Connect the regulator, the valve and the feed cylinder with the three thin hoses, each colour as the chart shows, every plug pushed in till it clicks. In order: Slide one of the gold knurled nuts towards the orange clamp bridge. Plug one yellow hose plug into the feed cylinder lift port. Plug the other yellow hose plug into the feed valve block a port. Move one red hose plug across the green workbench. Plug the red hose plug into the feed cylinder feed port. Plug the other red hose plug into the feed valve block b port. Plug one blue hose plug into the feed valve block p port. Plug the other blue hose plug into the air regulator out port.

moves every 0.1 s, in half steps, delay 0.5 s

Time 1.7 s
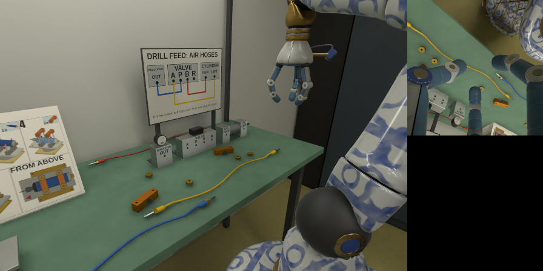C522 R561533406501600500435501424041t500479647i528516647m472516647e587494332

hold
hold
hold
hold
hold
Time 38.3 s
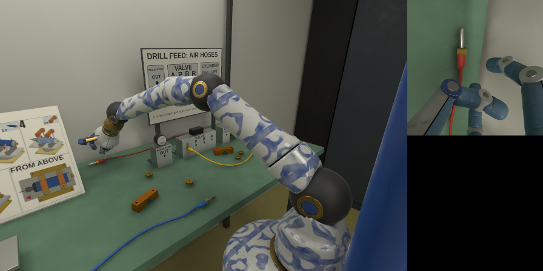C522 R395592449446572543485442580037t500529602i522512647m478513647e500525389

R498530502e497516509
R502522500500502500500
R515512493500506498500
R530506487499508494500
R542502484499512492500
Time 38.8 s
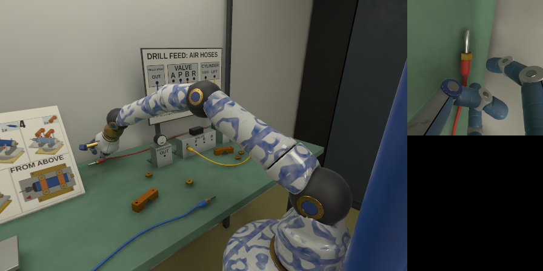C522 R393599451446572543485442580037t500529602i522512647m478513647e498530390

R546502484498518488500
R546502482498520486500
R546502482498520486500
R546502484496522487500
R544502482496522487500
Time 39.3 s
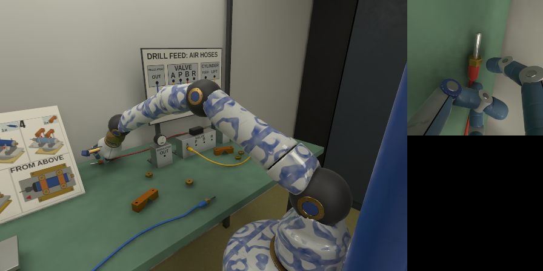C522 R397603449449573545487442581036t500529602i522512647m480514646e498529389

R544502482496520487500
R544502482496518489500
R544502484496516489500
R540498485496514490500
R523482492494516491500
